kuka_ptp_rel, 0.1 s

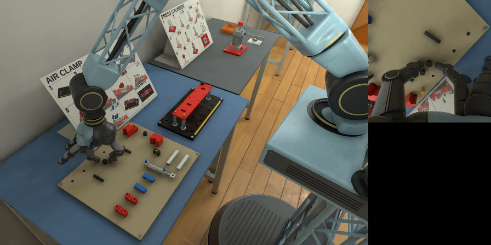R joints -18 52 28 98 -37 37 28, 613 430 888, 2 2 -100, 79 61 3, 25, tips 0 -26 175, 30 125 157, 0 23 178, -30 124 157. Torso joints 584. Camera 109 683 1547, 42 -60 -68, -79 -61 5

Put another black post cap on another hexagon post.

PTP_REL {A1 -0.09, A2 0.10, A3 -0.09, A4 0.00, A5 -0.07, A6 -0.09, A7 0.09}
GRIP(19.9)
SET_thumb({thumb_x 0.0, thumb_y 2.5, thumb_z -1.0})
SET_index({index_x 0.0, index_y -1.9, index_z 1.5})
SET_middle({middle_x 0.0, middle_y -5.0, middle_z -2.0})
SET_ring({ring_x 0.0, ring_y -1.4, ring_z 1.1})
